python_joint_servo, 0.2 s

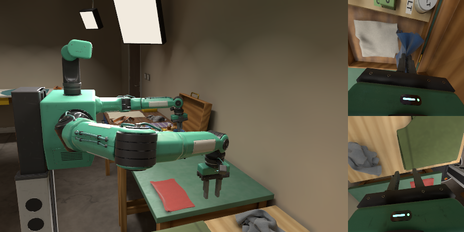R joints 114 66 -121 103 -83 79 -58, 554 -420 141, 0 1 -100, -100 -4 0, 36. L joints 76 50 -71 71 76 -90 113, 715 447 121, 10 1 -99, 99 7 10, 5. Torso joints 648. Base. Camera 150 -1209 648, 29 93 -24, 96 -29 3
right.servo_j([1.982, 1.151, -2.113, 1.802, -1.442, 1.373, -1.014])
right.gripper.move(0.036)
left.servo_j([1.330, 0.879, -1.233, 1.245, 1.332, -1.564, 1.970])
left.gripper.move(0.005)
torso.move(0.648)
base.move(0.000, 0.000, 0.000)

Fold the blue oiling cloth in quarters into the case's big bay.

left.servo_j([1.311, 0.915, -1.225, 1.309, 1.336, -1.558, 1.997])
left.gripper.move(0.002)
